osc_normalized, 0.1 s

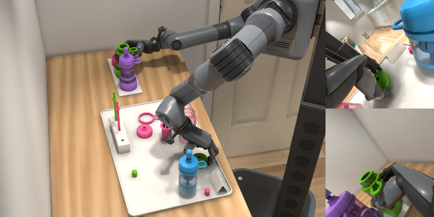R 669 40 89, 24 94 -25, 97 -25 0, 51, tips 17 11 123, 26 77 125, 6 79 125, -14 43 56. L 214 420 24, 0 0 -100, 94 33 1, 51, tips 17 -13 124, 27 -80 124, 6 -80 124, -13 -40 60. Camera -85 1511 1183, 28 -72 -64, -93 -37 0

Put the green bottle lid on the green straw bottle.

[0.000, 0.000, 0.000, 0.000, 0.000, 0.000, 0.25, 0.000, 0.000, 0.000, 0.000, 0.000, 0.000, 0.000, 0.000, 0.000, 0.000, 0.000, 0.000, -0.001, 0.001, 0.056, 0.000, 0.000, 0.000, 0.26, 0.000, 0.000, 0.000, 0.000, 0.000, 0.000, 0.000, 0.000, 0.000, 0.000, 0.000, 0.000]
